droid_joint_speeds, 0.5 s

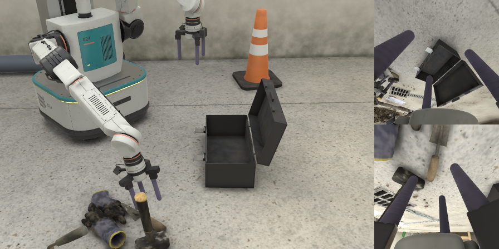R joints 104 18 24 50 -15 -53 -50, 827 -308 111, 22 7 -97, -91 38 -18, 78. L joints 170 -14 -12 115 37 -68 -1, 499 268 399, 0 0 -100, 0 100 0, 116. Torso joints 13. Camera 1681 -910 1023, -62 59 -51, 70 71 -3

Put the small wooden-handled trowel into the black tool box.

[-0.34, -0.10, 0.08, -0.41, 0.07, -0.05, -0.09, 0.32, 0.00, 0.00, 0.00, 0.00, 0.00, 0.00, 0.00, 0.00, 0.000]
